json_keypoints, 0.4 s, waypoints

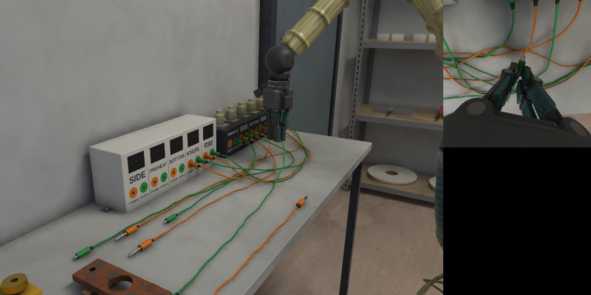R 577 -347 92, 1 0 -100, -63 -78 -1, 11. Camera 423 799 433, 26 -91 -32, -96 -28 -1
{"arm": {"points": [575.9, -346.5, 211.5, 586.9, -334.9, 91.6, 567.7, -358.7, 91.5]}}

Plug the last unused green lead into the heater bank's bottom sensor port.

{"arm": {"points": [586.2, -500.9, 201.5, 591.6, -492.9, 81.4, 585.7, -512.0, 81.5]}}
